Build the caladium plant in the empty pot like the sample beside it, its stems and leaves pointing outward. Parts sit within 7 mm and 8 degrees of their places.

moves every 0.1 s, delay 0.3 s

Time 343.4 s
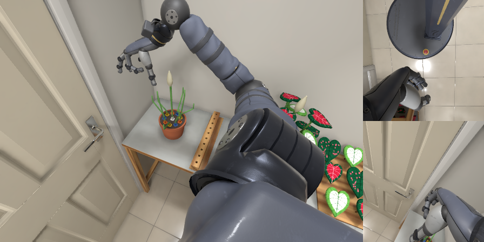C548 R466583366487598483408494538072t515488623i519530587m504621623r488590615l481534562e555587347 L490762142522559423509420441021t515471624i521436625m504435625r488435622l472433609e471635170 E444549

Ri500501496r500505501 B436495575
Ri500501496r500505501 B439495574
Ri500501496r500504501 B442495570
Ri500501496r500505501 B446496564
Ri500502496r500505500 B450496559
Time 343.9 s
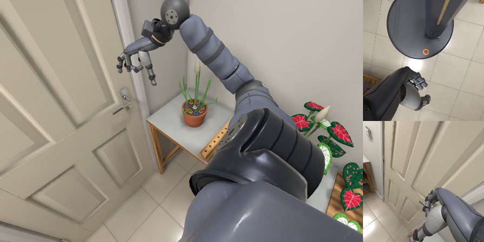C548 R466583366487598483408494538074t515488623i519532580m504621623r487599618l481534562e555587348 L490762142522559423509420441021t515471624i521436625m504435625r488435622l472433609e466635174 E444549

Ri500502497r499505500 B454497554
Ri501502497r499505500 B459497547
R501500501r499504500 B465498540
Rr500504500 B471498533
R499501502r500504500 B477498524
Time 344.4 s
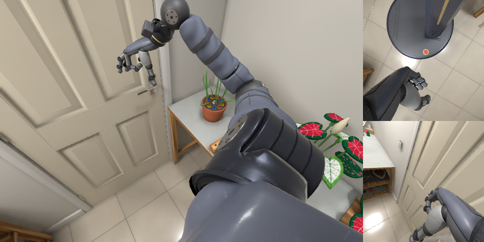C548 R466583366487598483408494538075t515488623i519534574m504621623r487607619l481534562e555587348 L490762142522559423509420441021t515471624i521436625m504435625r488435622l472433609e467635173 E444549

Rr500504500 B484499516
R500501502500501500500r500505499 L498499501 B490499508
Rr500505499
R499500502500500500500 L499500500 B494499496
B484499486
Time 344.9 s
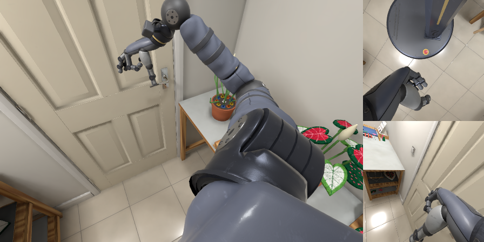C548 R466583366487598483408494538075t515488623i520535572m504621623r486613619l481534562e554587348 L489762142522560423509420441021t515471624i521436625m504435625r488435622l472433609e470635171 E444549

R501500499 B471500471
R507497496 L502500498 B460501452
R510496496 B451502441
B444503434
R502499498e498504499 B439504429
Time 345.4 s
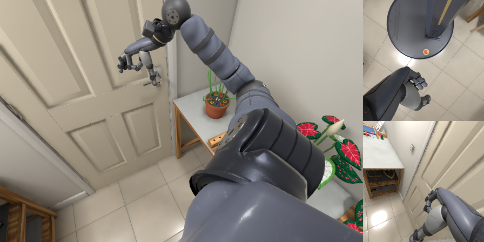C549 R467584366488598483408495538075t515488623i520535572m504621623r486618618l481534562e553587348 L491761141522559422509420441021t515471624i521436625m504435625r488435622l472433609e471635169 E444549

R499500499 B436505426
B435506427
B437506431
B441505438
B447504447
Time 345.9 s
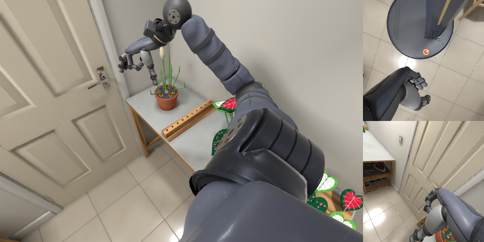C549 R467583366487598483408494538075t515488623i520535572m504621623r486618618l481534562e548588349 L489761142522559422509420441021t515471624i521436625m504435625r488435622l472433609e468635169 E444549

R495501499 B456504456
B467503466
R495501501 B478503480
R495501502 B489502494
R495502502 L499500501
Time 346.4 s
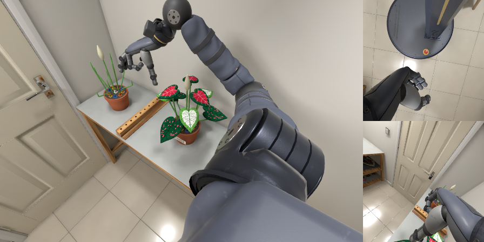C548 R466583366486598484408494538075t515488623i520535572m504621623r486618618l481534562e550588349 L488762142522560423509420441021t515471624i521436625m504435625r488435622l472433609e467635170 E444549

R495502502
hold
hold
hold
L501500499
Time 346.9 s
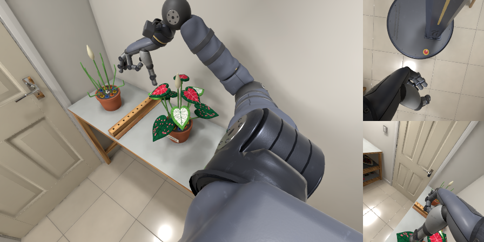C549 R466583366487598483408494538075t515488623i520535572m504621623r486618618l481534562e555588346 L490762142522559423509420441021t515471624i521436625m504435625r488435622l472433609e470635169 E444549

hold
hold
hold
R503507498500495500500 B500500500
R507516495500489499500
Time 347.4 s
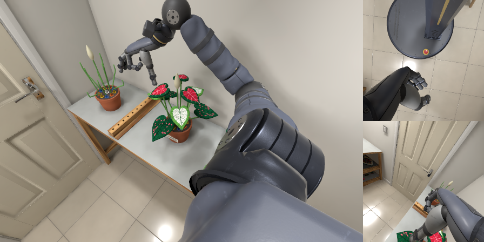C549 R466583366487598483408494538075t515488623i520535572m504621623r486618618l481534562e554588347 L489762142522559423509420441021t515471624i521436625m504435625r488435622l472433609e470635169 E444549

R514528490502483498500
R522536486504478497500
R528540483506476497500
R532540483507476497500
R535540483507477497500
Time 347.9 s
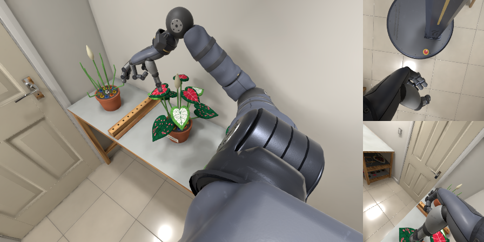C549 R471592363492598483402495520075t515488623i520535572m504621623r486618618l481534562e556592344 L489762142522559423509420441021t515471624i521436625m504435625r488435622l472433609e470635169 E444549

R536540484507477498500
R537539487506477499500
R538538488505478499500
R539538489505478499500
R540538490505477499500e523500475
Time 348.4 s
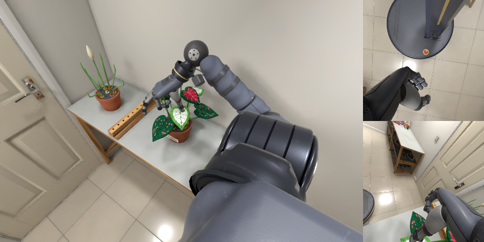C549 R490615355501600495403500476075t515488623i520535572m504621623r486618618l481534562e568603330 L489762142522559423509420441021t515471624i521436625m504435625r488435622l472433609e470635170 E444549

R541537491503476499500e526490481
R541535493502476498500
R542534494501476498500e521484490
R543534495501476497500e521479495
R544533496500475495500e517480499
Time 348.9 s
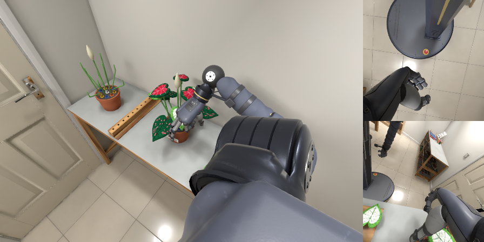C548 R509633350502600503419504441075t515488623i520535572m504621623r486618618l481534562e581605315 L489762142522559423509420441021t515471624i521436625m504435625r488435622l472433609e470635170 E444549

R545531497499475494500
R545529497499474493500
R545527498499473491500
R544524499500473489500
R542521499500474488500
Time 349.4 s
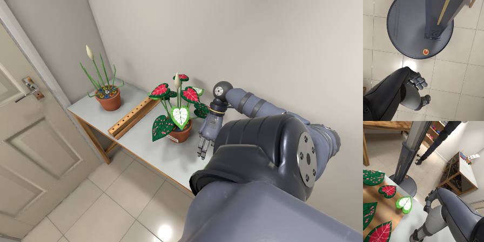C549 R536653348508600506459509409075t515488623i520535572m504621623r486618618l481534562e590596312 L489762142522559423509420441021t515471624i521436625m504435625r488435622l472433609e469635169 E444549

R539518498501475487500
R537515498503475487500
R534511497504475487500e506487501
R531509497505475488500e506489498
R526509496505476490500
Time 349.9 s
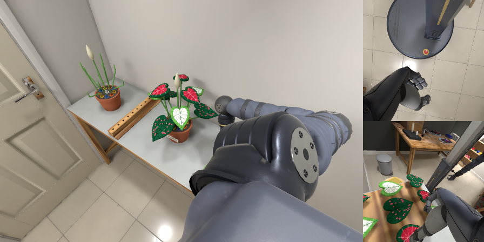C549 R560665347524596514509512401075t515488623i520535572m504621623r486618618l481534562e593587315 L489762142522559423509420441021t515471624i521436625m504435625r488435622l472433609e469635169 E444549

R520509497505478492500
R511514498504485495500
R504518499502492498500
R500518500
R500516500
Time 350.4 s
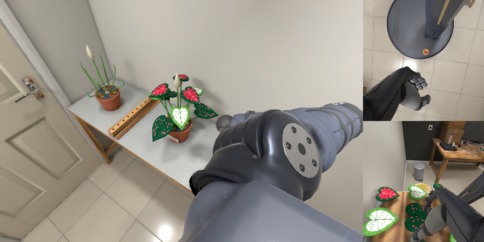C548 R574671347531588535553515417075t515488623i520535572m504621623r486618618l481534562e596581316 L489762142522559423509420441021t515471624i521436625m504435625r488435622l472433609e470635170 E444549

R500510499
hold
hold
hold
R501505502
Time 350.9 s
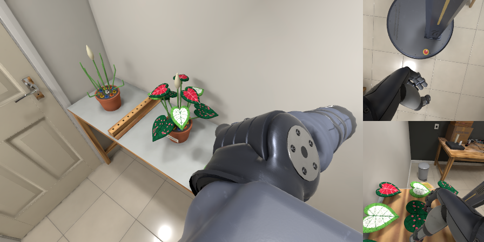C549 R575678346530588538557515419075t515488623i520535572m504621623r486618618l481534562e594584317 L489762142522559423509420441021t515471624i521436625m504435625r488435622l472433609e470635169 E444549

R503510505
R505513506
R505514506
R504514505
R503512504
R502510503
